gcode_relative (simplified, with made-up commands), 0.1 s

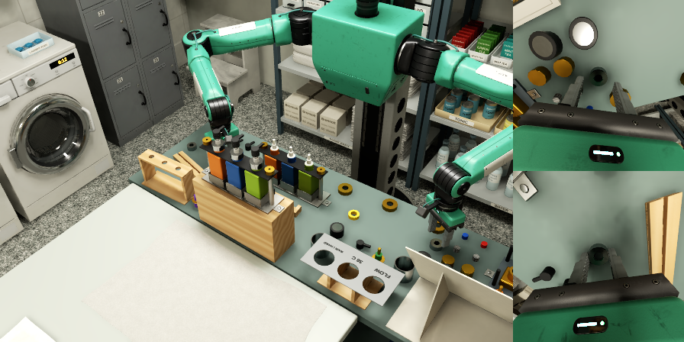R 568 -235 22, 1 1 -100, 94 -34 0, 35. L 498 521 49, 1 0 -100, -50 -87 0, 52. Base. Camera 1535 810 1162, -56 -52 -65, -64 77 -7

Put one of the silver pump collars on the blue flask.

T1 G91 G1 X0.1 Y0.3 Z3.5 A0.0 B0.0 C0.0 S28.9
